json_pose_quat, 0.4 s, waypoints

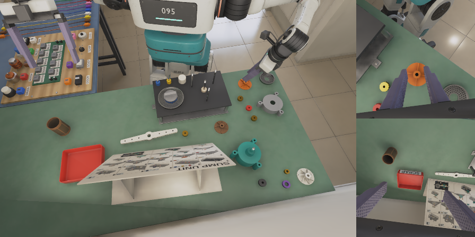R 418 -321 1124, 46 14 -88, -30 95 0, 128. L 156 359 867, -14 -32 -94, -91 42 -1, 37. Base. Camera 769 166 1572, -43 -11 -90, -18 98 -3
{"right": {"position": [0.418, -0.321, 1.124], "rotation": [0.245, -0.146, 0.958, 0.036], "gripper": 0.128}, "left": {"position": [0.156, 0.359, 0.867], "rotation": [0.149, 0.529, -0.829, 0.099], "gripper": 0.037}, "base": [0.000, 0.000, 0.000]}

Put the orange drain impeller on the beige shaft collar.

{"right": {"position": [0.418, -0.320, 1.125]}, "left": {"position": [0.156, 0.359, 0.830], "rotation": [0.150, 0.529, -0.829, 0.098]}}
